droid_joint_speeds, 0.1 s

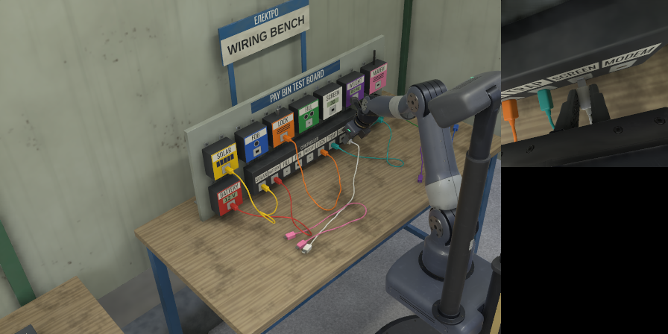R joints 19 35 80 18 36 -33, 624 -154 63, 52 1 -85, 2 -100 0, 17. Torso joints 406. Base. Camera -602 1149 1242, 67 -46 -58, -62 -78 -8

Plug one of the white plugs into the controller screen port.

[0.00, -0.01, 0.02, 0.00, 0.00, 0.01, 1.00, -0.001, 0.000, 0.000, 0.00]
